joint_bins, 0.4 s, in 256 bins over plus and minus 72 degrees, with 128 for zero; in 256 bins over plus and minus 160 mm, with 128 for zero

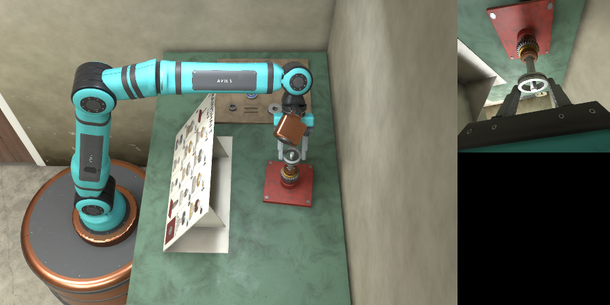R joints -4 10 85 -36 89 96, 759 -80 175, 0 -58 -81, 100 -1 0, 55. Base. Camera 653 -892 1399, -5 55 -83, 100 4 -4

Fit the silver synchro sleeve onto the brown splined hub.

128 128 134 128 123 132 105 128 128 128
